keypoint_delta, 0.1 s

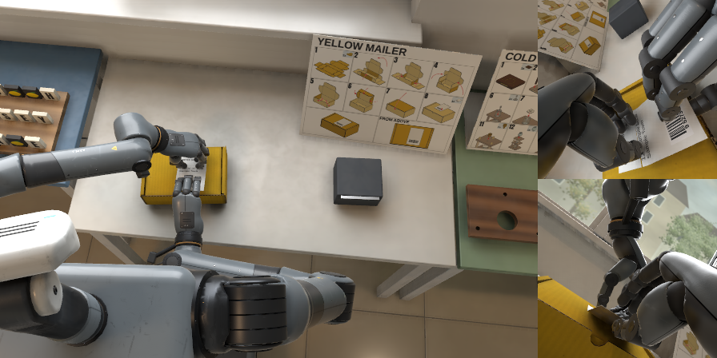R -198 1191 454, -2 60 80, 0 -80 60, 17, tips 17 29 123, 25 63 125, 6 62 124, -14 63 121. L -194 1212 530, 0 100 0, -98 1 -22, 20, tips 17 -29 123, 25 -65 124, 6 -65 124, -14 -66 121. Base. Camera 1298, 1 93 37, 100 -1 0

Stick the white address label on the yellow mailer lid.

R500500500501497502501505497t500500500i500499500m500500500r500499500 L499504501504500501496500499t500496499i500501500m500501500r500500500 B500500500
